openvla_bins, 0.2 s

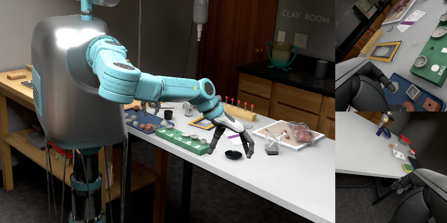R 190 124 1417, -4 93 36, 100 5 0, 96, tips 15 -12 123, 21 106 124, 4 106 125. L -77 5 2102, -3 94 35, -92 11 -38, 17, tips 15 -24 124, 15 -69 125, 6 -44 74. Base. Camera 829, 4 -94 -35

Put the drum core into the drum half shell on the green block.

128 128 128 128 128 128 255 128 128 128 128 128 128 128 128 128 95 120 147 128 128 128 39 128 127 128 128 129 128 128 128 128 128 128 128
